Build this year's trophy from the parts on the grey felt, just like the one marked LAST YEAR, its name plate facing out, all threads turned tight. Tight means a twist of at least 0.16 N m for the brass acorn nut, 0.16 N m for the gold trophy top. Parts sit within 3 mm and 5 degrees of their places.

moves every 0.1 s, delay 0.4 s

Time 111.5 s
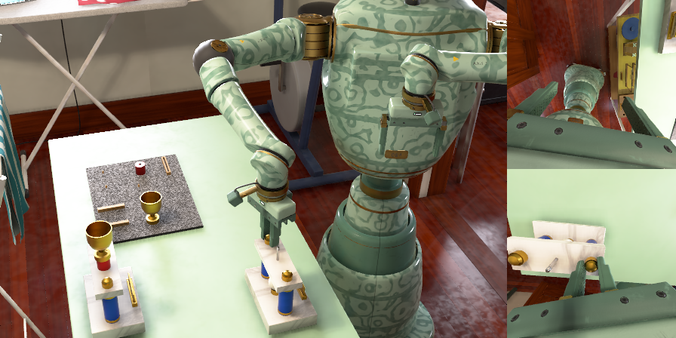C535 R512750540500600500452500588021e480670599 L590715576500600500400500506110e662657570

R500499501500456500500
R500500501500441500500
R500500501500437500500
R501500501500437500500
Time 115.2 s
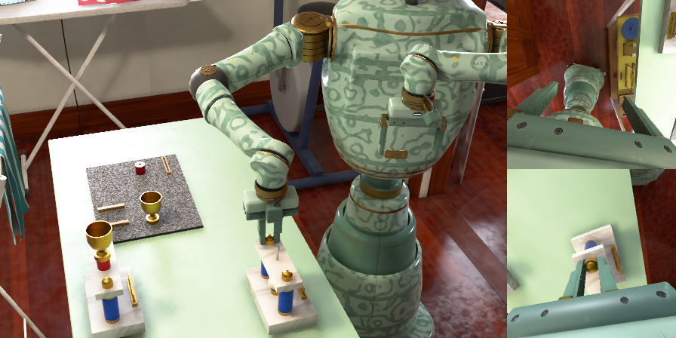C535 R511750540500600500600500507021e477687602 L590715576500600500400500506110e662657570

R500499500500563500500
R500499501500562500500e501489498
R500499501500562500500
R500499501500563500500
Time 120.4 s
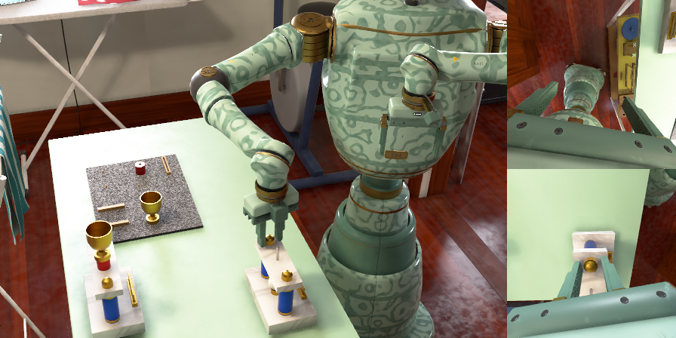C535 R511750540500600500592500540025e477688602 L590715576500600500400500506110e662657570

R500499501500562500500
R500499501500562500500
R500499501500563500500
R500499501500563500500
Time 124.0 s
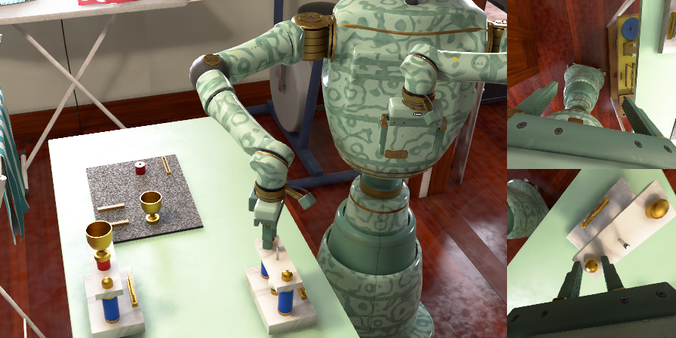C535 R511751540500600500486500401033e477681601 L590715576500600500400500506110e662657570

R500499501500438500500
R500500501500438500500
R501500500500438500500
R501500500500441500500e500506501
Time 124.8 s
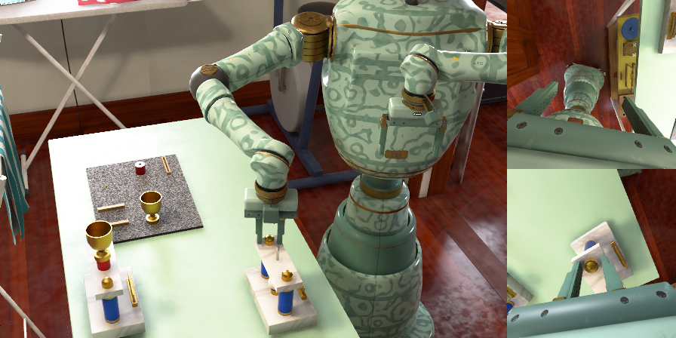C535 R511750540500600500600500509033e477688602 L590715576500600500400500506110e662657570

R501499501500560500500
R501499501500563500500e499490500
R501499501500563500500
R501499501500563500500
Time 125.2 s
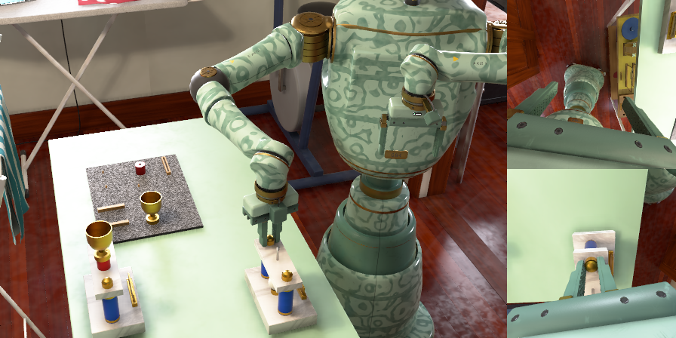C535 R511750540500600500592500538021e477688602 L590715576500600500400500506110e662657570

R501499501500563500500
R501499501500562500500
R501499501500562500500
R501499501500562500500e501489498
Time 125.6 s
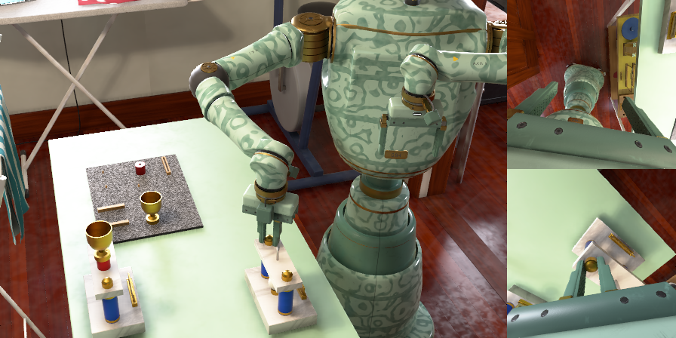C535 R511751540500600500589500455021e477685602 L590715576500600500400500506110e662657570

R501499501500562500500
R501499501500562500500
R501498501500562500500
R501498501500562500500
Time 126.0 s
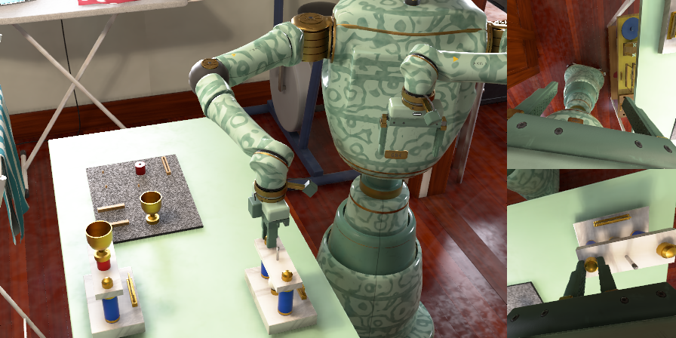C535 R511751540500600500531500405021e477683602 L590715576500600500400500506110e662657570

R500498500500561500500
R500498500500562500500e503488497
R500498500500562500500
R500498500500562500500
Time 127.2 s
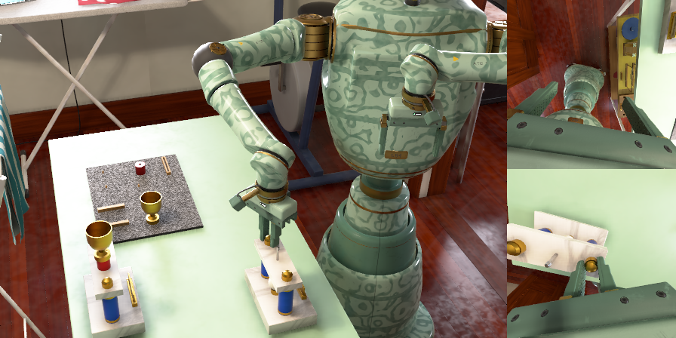C535 R511751540500600500438500578021e479672599 L590715576500600500400500506110e662657570

hold
R501498500500520500500
R500498500500538499500
R500498500499531500500
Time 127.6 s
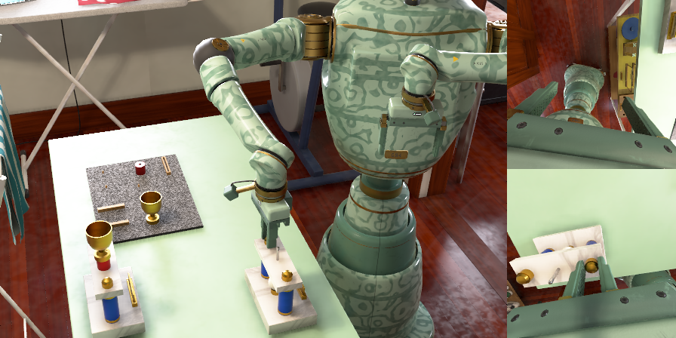C535 R511751540500600500467500594022e480669599 L590715576500600500400500506110e662657570

R500498500499512500500
hold
hold
R501498500500479500512
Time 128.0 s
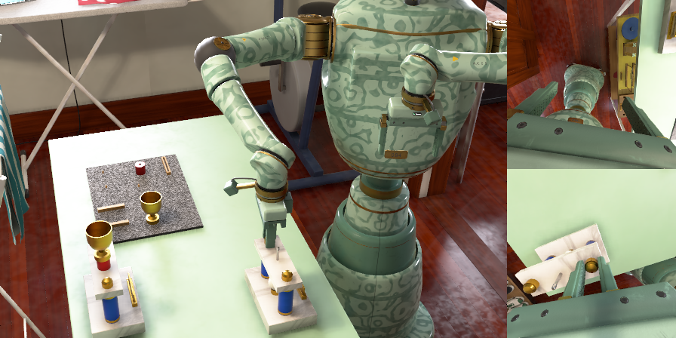C535 R511751540500600501493499600022e481668598 L590715576500600500400500506110e662657570

R501499500500459500500
R500500501500449500500
R500500501500449500500
R500500501500449500500
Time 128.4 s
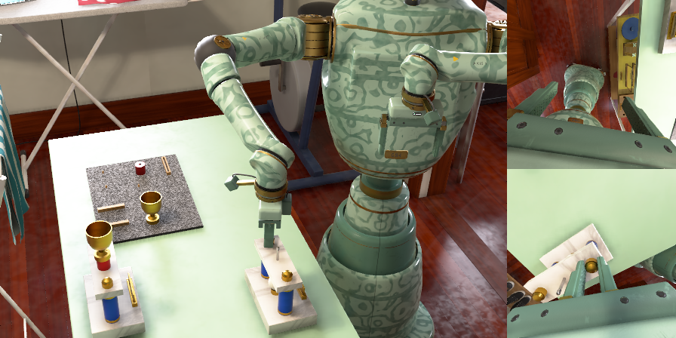C535 R511751540500600500504500600021e481667599 L590715576500600500400500506110e662657570

R500500501501449500500e498505502
R501500501501449500500
R501500501500452500500
R500500501500464500500
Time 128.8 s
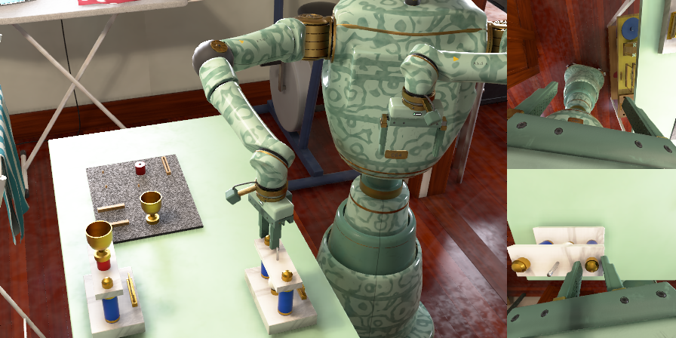C535 R511750540500600500443500582033e479671599 L590715576500600500400500506110e662657570

R500500501500481500467
R500499500500510500500
R500499500500533500500
R500499500500529500500
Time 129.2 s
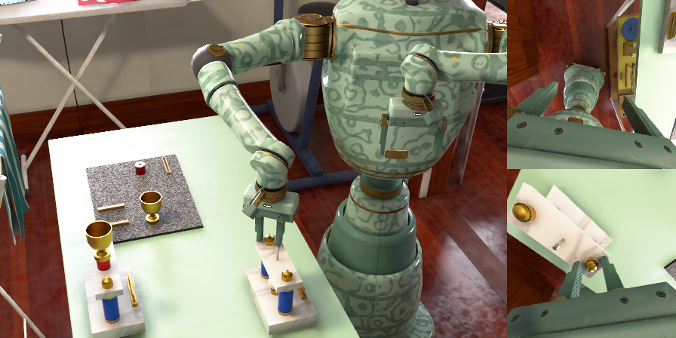C535 R511751540500600500403500524033e478674600 L590715576500600500400500506110e662657570

R500499501500513500500
hold
hold
hold
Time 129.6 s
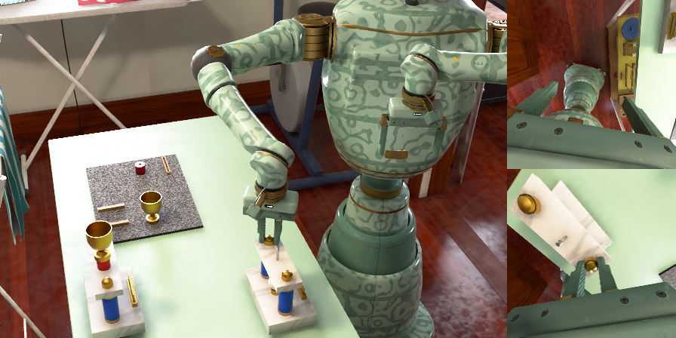C535 R511751540500600500404500528022e478674600 L590715576500600500400500506110e662657570

hold
R500499500500521501500
R500499500500538501500
R500499500499530500500
R500499500499512500500
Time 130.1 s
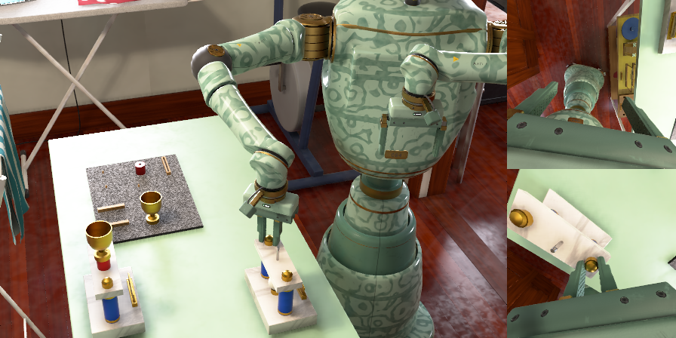C535 R511751540500600500408500539022e479674600 L590715576500600500400500506110e662657570

hold
hold
R500499501500520500500e501494500
R500499501500537500500
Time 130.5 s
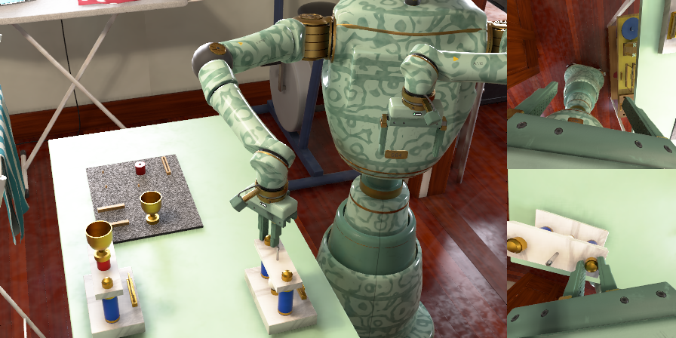C535 R511751540500600500427500568022e479672600 L590715576500600500400500506110e662657570

R500499500500529500500
R500499500500512500500
hold
hold
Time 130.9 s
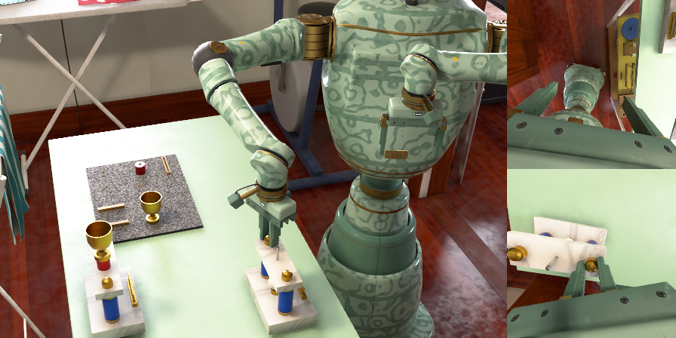C535 R511751540500600500442500581021e479671600 L590715576500600500400500506110e662657570

R500499500500501500518
hold
hold
hold
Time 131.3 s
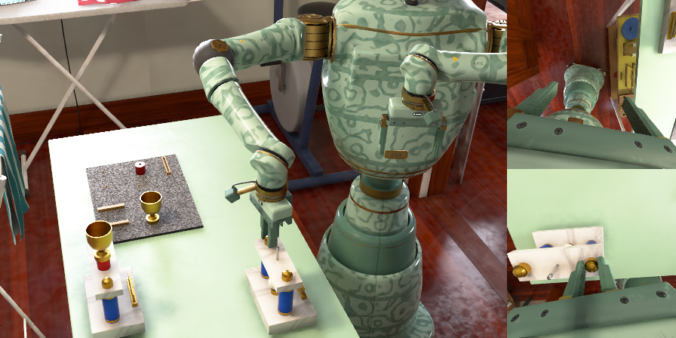C535 R511751540500600500457500590022e480670599 L590715576500600500400500506110e662657570

R500497501
R499484503
R495471508500498500500
R480475525500494500500
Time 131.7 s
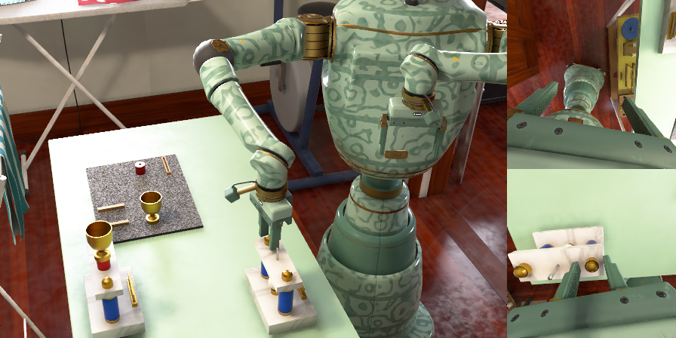C535 R511751540500600500458500591040e480670599 L590715576500600500400500506110e662657570

R464489544500491500503
R455501555501489500500
R454506557501489500500
R455509556501489500500
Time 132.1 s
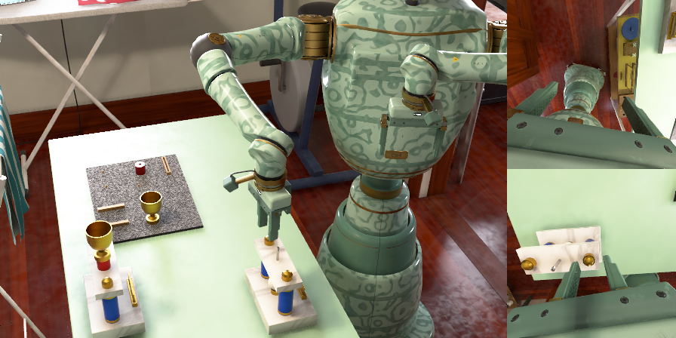C535 R510743542500600500456500590040e478667601 L590715576500600500400500506110e662657570

R455510556501488500500
R455511556501488500500
R455512556501489500503
R455513556501489500500
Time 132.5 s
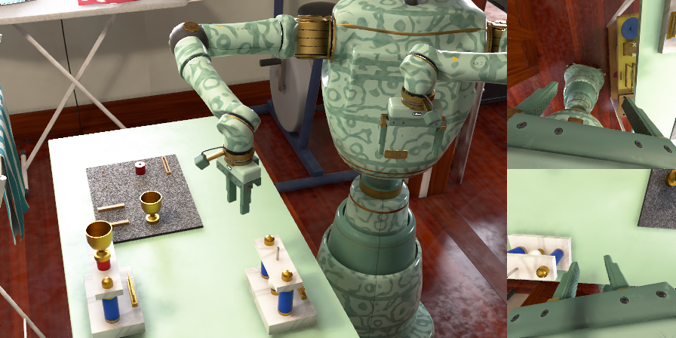C535 R492743564500600499443501582043e464671624 L590715576500600500400500506110e662657570

R455514555501488501503e510529563
R455514556501488501500
R456515556501489501500
R455516556501489501500e521522546
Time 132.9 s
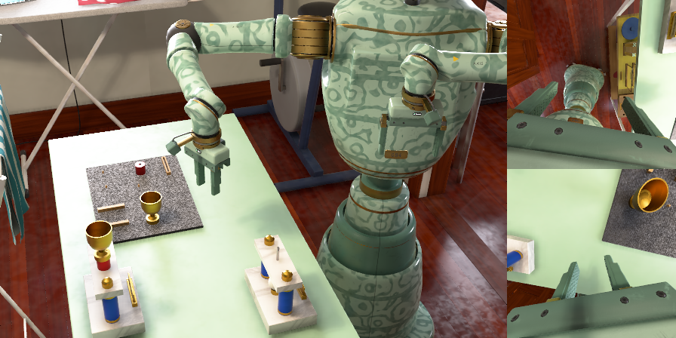C535 R474747586501600499430501572046e459682653 L590715576500600500400500506110e662657570

R455516555501488501500e522522539
R456517555501488500500e521520531
R456517555501489501504e520520524
R456519554501489501500e519521518
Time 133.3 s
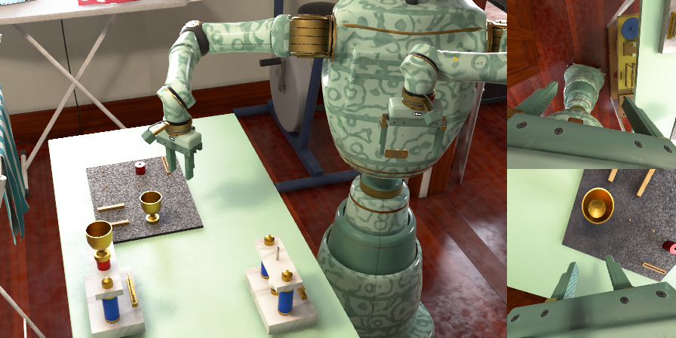C535 R458752606500600499421501561047e464693677 L590715576500600500400500506110e662657570

R458521553501489501500e515519511
R467521542500491501500e510515505
R477519530500493501500e506512501
R488512517e503507500
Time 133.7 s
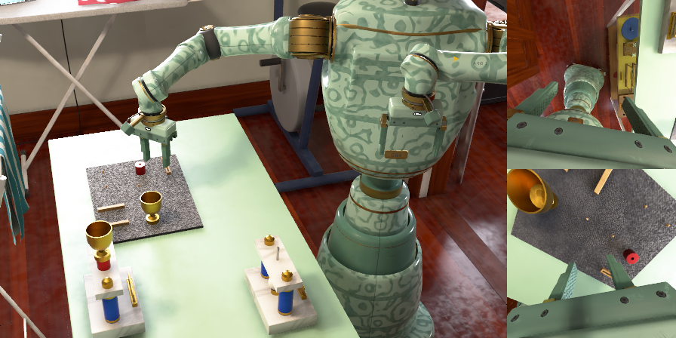C535 R437760630500600499411501545051e473702691 L590715576500600500400500506110e662657570

R495504507501499501500e501502500
Re500500500
hold
R500502501
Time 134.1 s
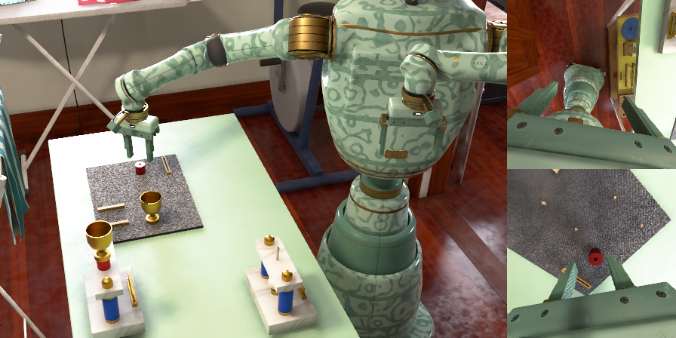C535 R425768645501600499406501534051e478709693 L590715576500600500400500506110e662657570

R500510501
R500520501
R500524501e504513495
R499521501e504513495
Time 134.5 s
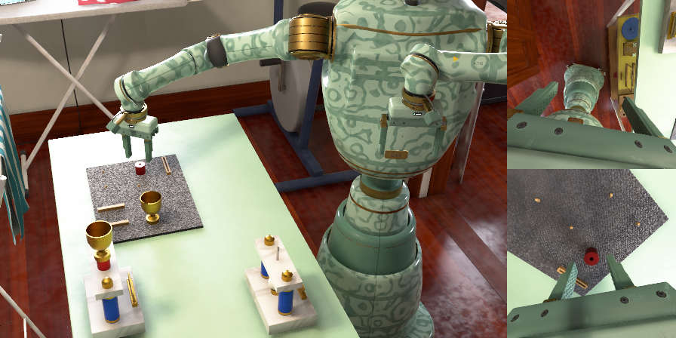C535 R425769646500600500406500534051e478709693 L590715576500600500400500506110e662657570

R500512500
hold
R500500500
hold
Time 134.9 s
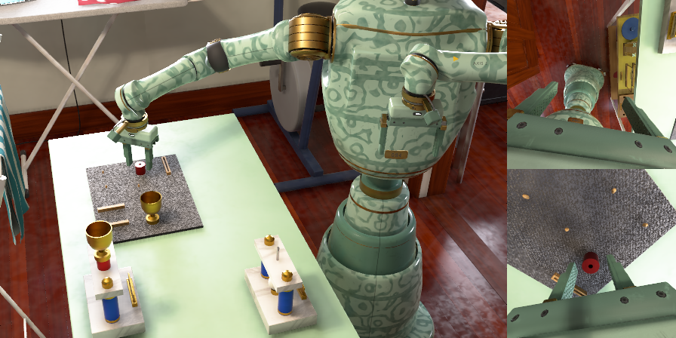C535 R425776646500600500406500534051e479712692 L590715576500600500400500506110e662657570

R500500500500500500460
R500499500500500500460
R500499500500500500461
hold
R501497500
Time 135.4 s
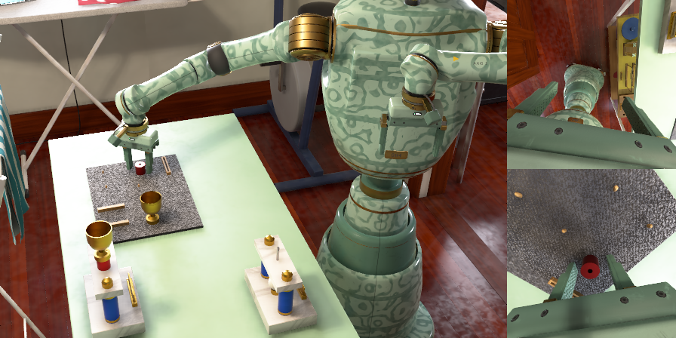C535 R425779646500600500406500534051e479714691 L590715576500600500400500506110e662657570

R501484500
R503470497e497487506
R512461484500497500500e494482505
R524461469500494500500e491480501
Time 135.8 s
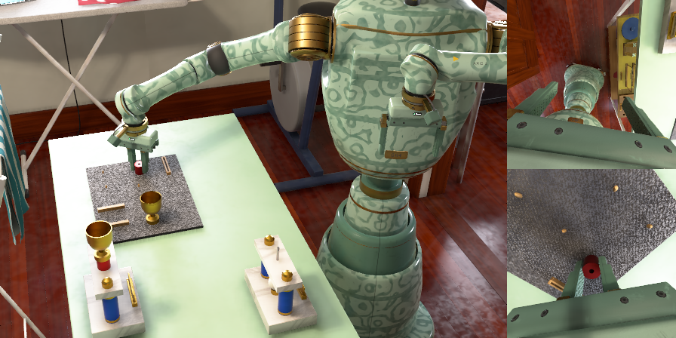C535 R424779646500600500406500534025e479714691 L590715576500600500400500506110e662657570

R533467458501492499500e487479495
R536474453500492499500e484482487
R538479450500492499500e482482482
R539480449500492499500e481483477
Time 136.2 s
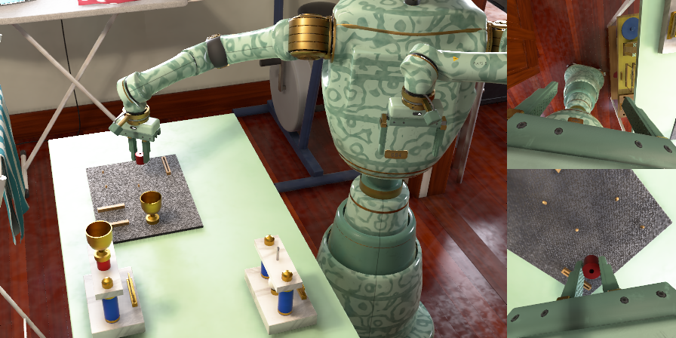C535 R428766642499600500405499532025e478710693 L590715576500600500400500506110e662657570

R540481449500492499500e480483471
R540482448500492499500e479481463
R540484448500492499500e480480459
R540484448499493499500e482478454
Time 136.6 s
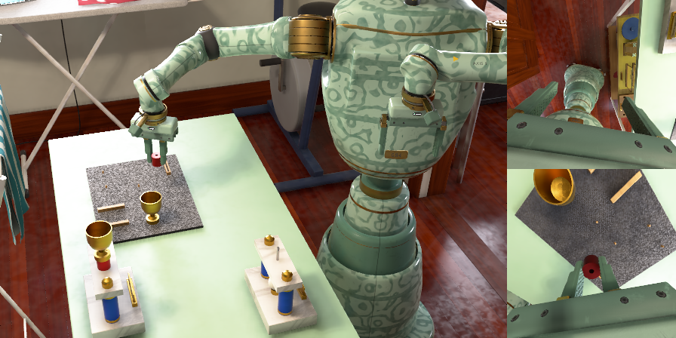C535 R440757625499600500403499522025e472702689 L590715576500600500400500506110e662657570

R540485448499493500500e485476449
R540485448500492500500
R539485447499492500500
R540487448499492499500
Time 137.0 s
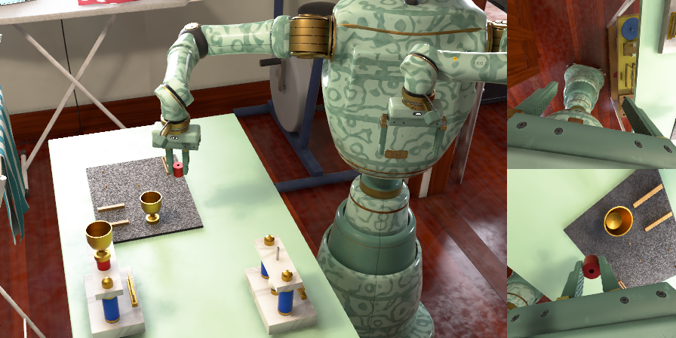C535 R456750604500600501401499511025e464694675 L590715576500600500400500506110e662657570

R541488448499492499500
R541488447499493500500
R540488447499493500500
R540488447499492500500
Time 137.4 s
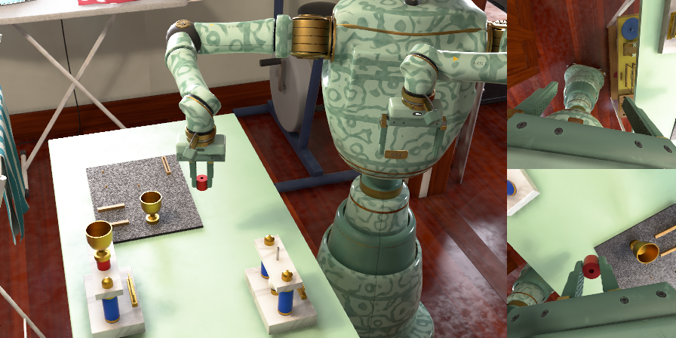C535 R474743580499600500400499499025e459682652 L590715576500600500400500506110e662657570

R541489447499492499500
R542491446499492499500
R541493447499492500500
R539495449499493500500
